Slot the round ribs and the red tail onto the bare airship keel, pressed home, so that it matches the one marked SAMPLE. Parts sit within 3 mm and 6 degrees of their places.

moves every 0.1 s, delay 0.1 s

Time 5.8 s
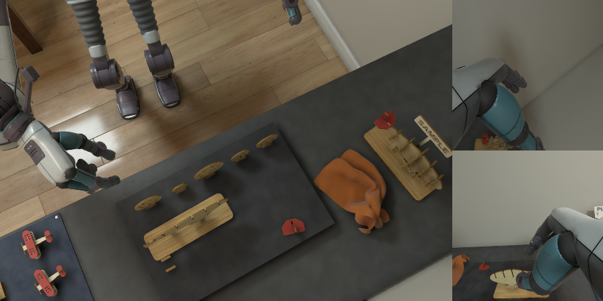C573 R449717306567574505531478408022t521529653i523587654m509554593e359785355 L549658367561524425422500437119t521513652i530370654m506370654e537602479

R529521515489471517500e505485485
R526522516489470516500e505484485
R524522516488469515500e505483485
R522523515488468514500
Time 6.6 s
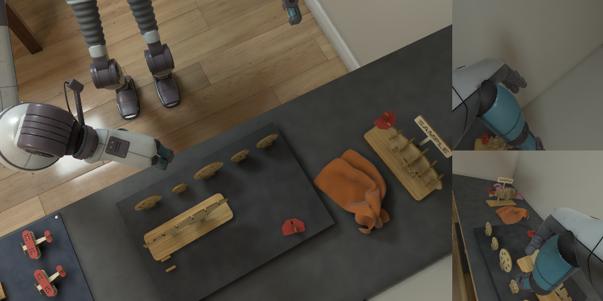C573 R468737318516598511597486481022t521529653i523587654m509554593e364770341 L549658367561524425422500437119t521513652i530370654m506370654e537601479

R510521509491465507500e503478485
R508521507492465506500e504479486
R507519504494465505500e504478487
R506519503495465503500e504478487
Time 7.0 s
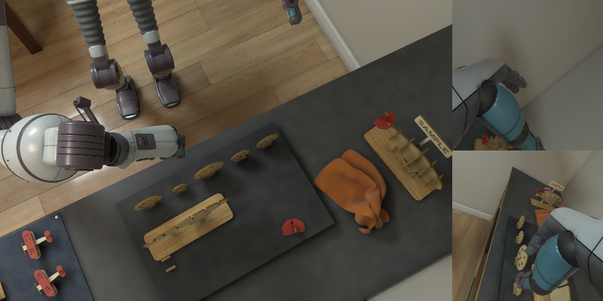C573 R472744321503600504597496525022t521529653i523587654m509554593e365763337 L549658367561524425422500437119t521513652i530370654m506370654e537601479

R504517501496466501500e503478488
R503517500498468500500e503479488
R502515498499469499500e504478488
R501515497500470498500e503479489
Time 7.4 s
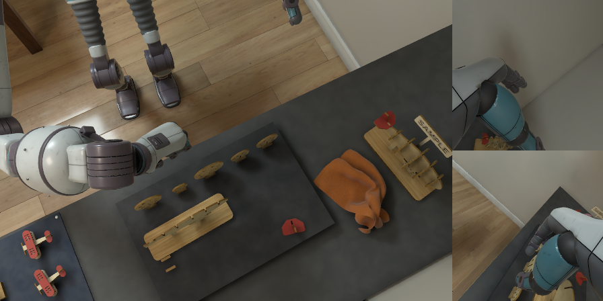C573 R474751322501600497574501567022t521529653i523587654m509554593e367754332 L549658367561524425422500437119t521513652i530370654m506370654e537601479

R501513496501471496500e503478490
R501512495502473495500e502478491
R500510494503475494500e502478491
R499510493503477493500e502479492
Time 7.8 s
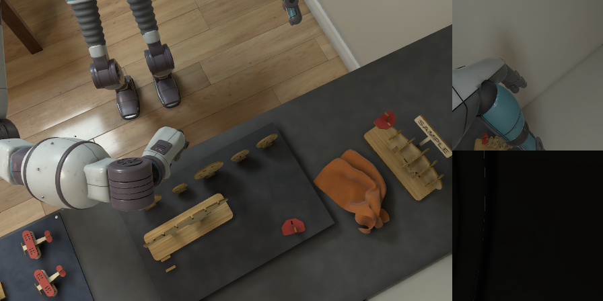C573 R474757321507600499541498591022t521529653i523587654m509554593e368745328 L549658367561524425422500437119t521513652i530370654m506370654e537601479

R498508492504478492500e501480493
R498507491504480492500e501480493
R498506491505482492500e501482494
R498505491505484491500e501482494
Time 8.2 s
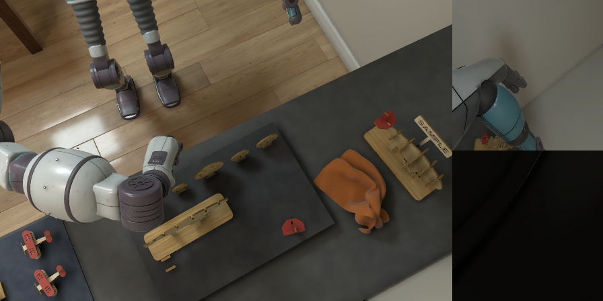C573 R474760318517598508510490599022t521529653i523587654m509554593e368737325 L549658367561524425422500437119t521513652i530370654m506370654e537601479

R498503490504485491500e500482495
R497502490504487491500e500483495
R498500490504489490500e500484496
R498500490504490491500e499485497
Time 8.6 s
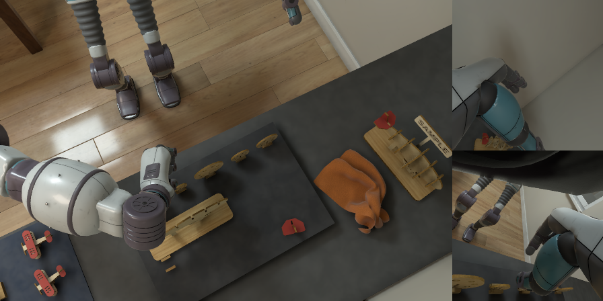C573 R474762314529594520485484597022t521529653i523587654m509554593e368729322 L549658367561524425422500437119t521513652i530370654m506370654e537602479

R498499491503491491500e500486497
R498500491503492492500e501488497
R498498491503493492500e499488498
R498499492503494493500e499491499
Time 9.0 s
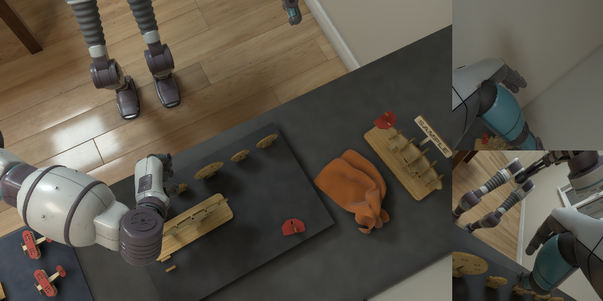C573 R474761311537589527472482594022t521529653i523587654m509554593e369724321 L549658367561524425422500437119t521513652i530370654m506370654e537601479

R498498493502496493500e498491498
R498498494501496494500e499491498
R498498495501497495500e498493499
R499498496501498496500e500495499
